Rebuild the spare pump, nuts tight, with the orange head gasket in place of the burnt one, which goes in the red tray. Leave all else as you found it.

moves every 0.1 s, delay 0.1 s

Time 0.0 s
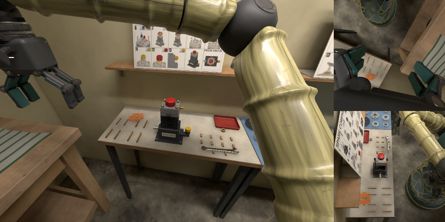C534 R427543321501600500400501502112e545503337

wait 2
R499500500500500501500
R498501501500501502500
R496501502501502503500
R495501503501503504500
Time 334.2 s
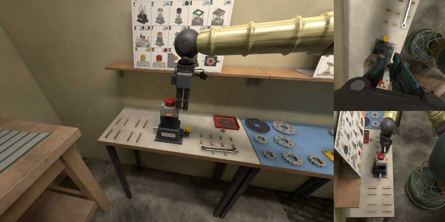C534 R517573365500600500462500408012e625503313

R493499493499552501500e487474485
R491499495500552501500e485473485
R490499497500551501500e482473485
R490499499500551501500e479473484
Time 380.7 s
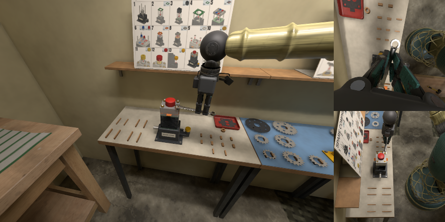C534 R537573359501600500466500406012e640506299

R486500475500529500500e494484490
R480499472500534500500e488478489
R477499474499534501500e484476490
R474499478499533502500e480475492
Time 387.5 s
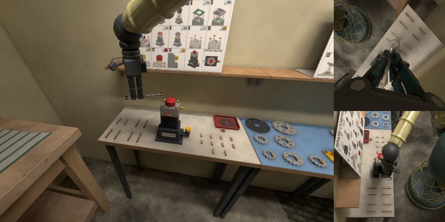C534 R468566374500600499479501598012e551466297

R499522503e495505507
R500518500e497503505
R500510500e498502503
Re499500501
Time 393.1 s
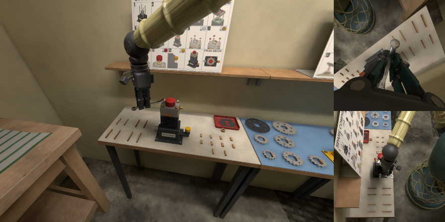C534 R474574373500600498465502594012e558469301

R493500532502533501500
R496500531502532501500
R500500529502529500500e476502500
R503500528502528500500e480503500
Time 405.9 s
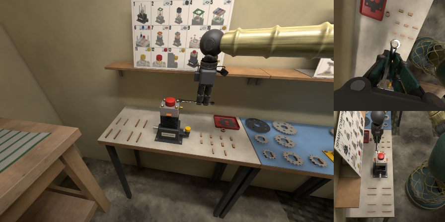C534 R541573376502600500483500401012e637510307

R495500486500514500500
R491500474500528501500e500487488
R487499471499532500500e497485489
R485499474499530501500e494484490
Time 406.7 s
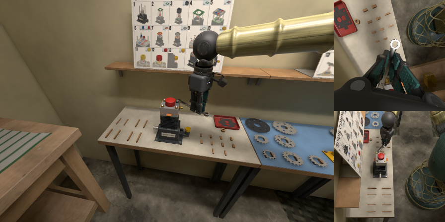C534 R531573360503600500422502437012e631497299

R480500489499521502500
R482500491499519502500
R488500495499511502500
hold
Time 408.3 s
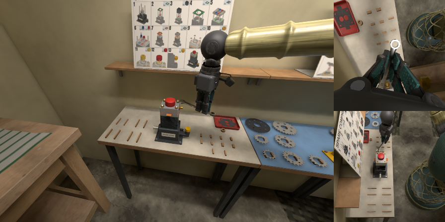C534 R541573365501600499446499416012e641507300

R510500535501465500500e499516517
R506500534501468500500e496514518
R501500521500480500500
R496499506
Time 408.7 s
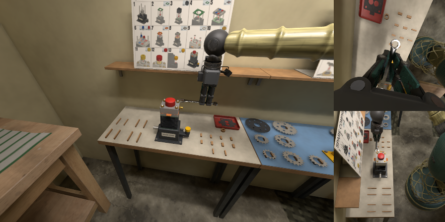C534 R545574379501600499490499400012e640513306

R493499498501499499500
R492499498
R494500499
hold
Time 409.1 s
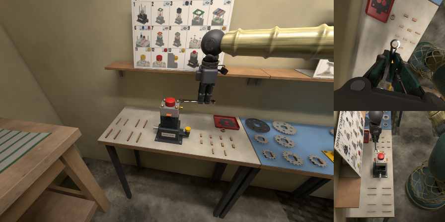C534 R543573379503600500493500400012e638511307

hold
hold
R496499499
R493499498
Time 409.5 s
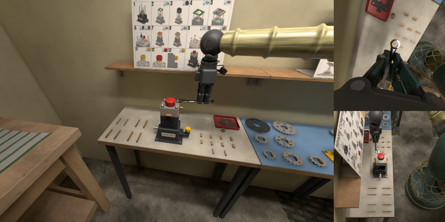C534 R542573379502600500493500400012e638511308

R494500499
R497500497500501500500
R497500486500513501500
R494499474500526501500e503490487
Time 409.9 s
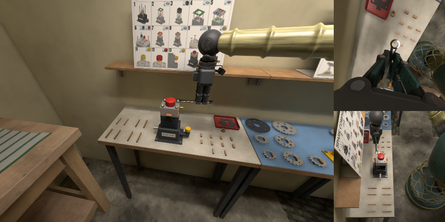C534 R540574378502600500489500401012e637510306

R490498470500530500500e501487487
R487498471499530501500e497486488
R485499474498528501500e494485490
R483499476498527501500e492484492
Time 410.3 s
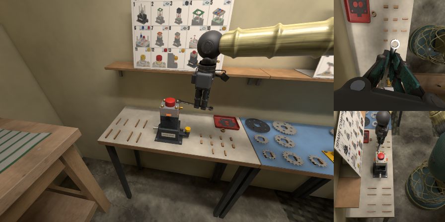C534 R537574366503600501448502415012e636503301

R481499479499526501500e490484494
R480499482499524502500
R479499484499523502500
R479499487499522502500
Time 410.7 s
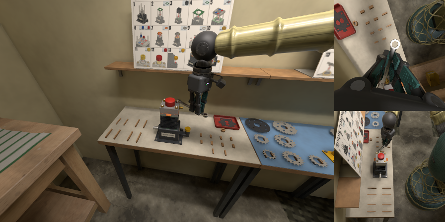C534 R530574359503600500420502440012e630496299

R479499489499520502500e486487499
R481499491499517502500e487490500
R486499494499511502500e492493500
R492499497e498499501
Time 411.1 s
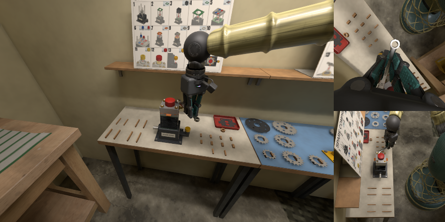C534 R524574355502600499407502464012e625490298

R501499501499495502500e506506502
R507499503500490501500
R507499502500491501500
R504499499
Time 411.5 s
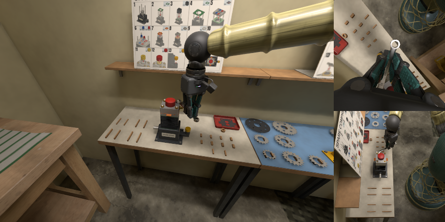C534 R526574356501600498409500458012e628493298

R505499493
R510499491500497499500e512506493
R520499501500485500500e520516497
R527500515500472500500e524525503
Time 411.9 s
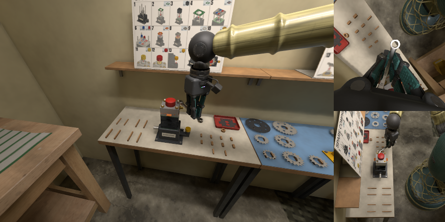C534 R530573354501600499412500453012e634496296

R528500525500466500500e521526507
R524500528500465499500e515524509
R519499531501466499500e509521512
R515500534501466500500e504519515
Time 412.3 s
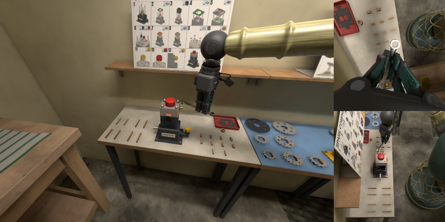C534 R541573364501600498446499416012e641507300

R511500536501465500500e499516517
R506500534501468499500e496514518
R500499520501480499500
R496499506
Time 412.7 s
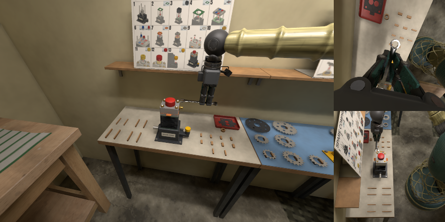C534 R545573379502600499491499400012e640513306

R493499498
R492500498
R494500499
hold
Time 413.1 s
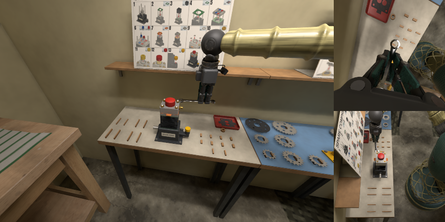C534 R543573379502600500493500400012e638512307

R499499499
hold
hold
hold
R497500499
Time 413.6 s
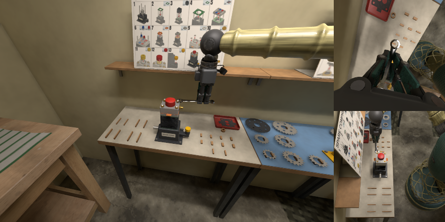C534 R542573379502600500493500400012e638511307

R494500499
R494499499
R496499497500502500500
R496499486500513500500
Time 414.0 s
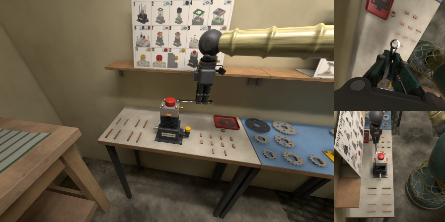C534 R541573379502600500493500400012e637511308

R494500474500524501500e503491488
R492499472500526501500e502490488
R491499476498523501500e499490491
R493498484498513501500e498494495
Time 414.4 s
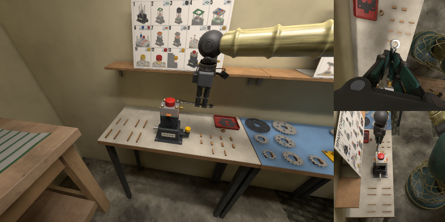C534 R538574370502600501462502408012e637506303

R495498491498505501500
hold
hold
R495499492499505501500
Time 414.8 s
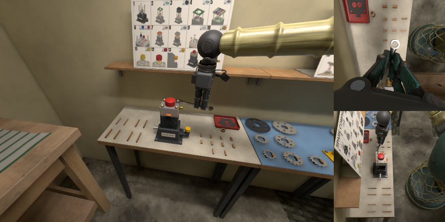C534 R538574368502600500456501410012e637505302

R494499489499507501500
R495499491499505501500
hold
R496498494498502501500
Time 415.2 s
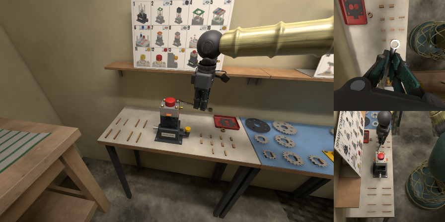C534 R537574367502600501451502413012e637504301

hold
hold
R494499491499505501500
R493499489499508501500
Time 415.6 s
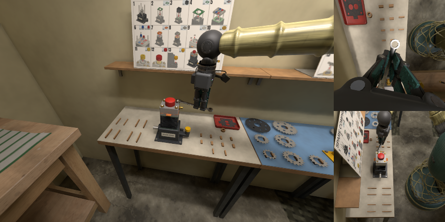C534 R537574367502600500450502413013e636504301

hold
hold
hold
R495498493497502501500
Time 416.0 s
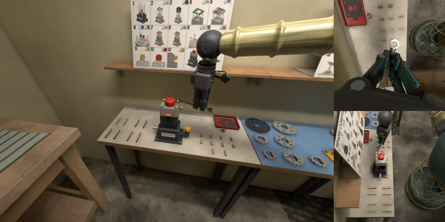C534 R537574366502600502448503415013e636503300

R497498496497499501500
R499498499498497501500
R500499502499495501500
R501499504499493501500e503507505
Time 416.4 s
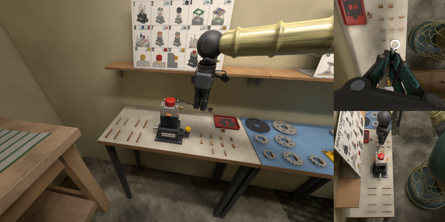C534 R537573367502600500451501413012e637504302

R503499505500493500500e504508504
R507499503500495500500
R510498499
R511492498
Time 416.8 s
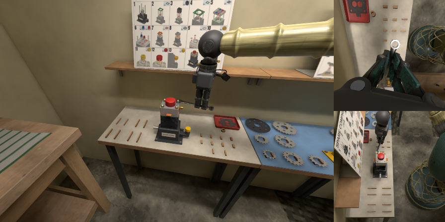C534 R540573369502600499458500409012e639507302

R508486497
R499477492500504500500
R489472485500510500500
R478474475500516500500e489479490
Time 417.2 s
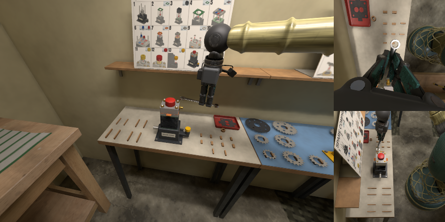C534 R541566366501600499454500411012e639503297

R471480468500521500500e485477490
R466488467500524500500e480474490
R463494468499525501500e476472492
R460502471499524501500e472473496
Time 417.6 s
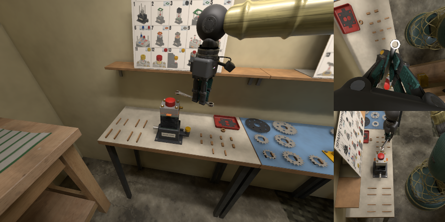C534 R529559353502600500428501431012e630491293

R459509475499524501500e468475499
R461514480500522500500e467478501
R466516484500519501500
R478520489500512501500
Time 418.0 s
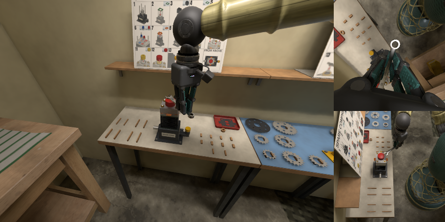C534 R512563343502600499409502459012e617481293

R490523495500506501500
R497522499
R499517501e499504508
R499509500e500503506
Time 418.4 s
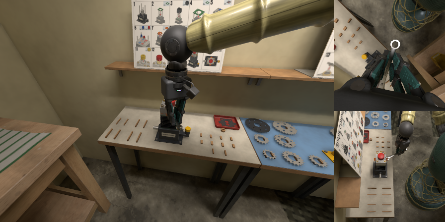C534 R508572341501600499406500467012e613481296

Re500501502
hold
hold
R499500502500501500500
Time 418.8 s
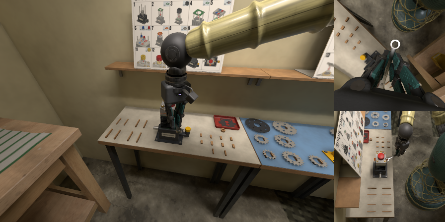C534 R508574341501600499406500467012e613481296

R498500503
R497500505
R496500506
R496499504
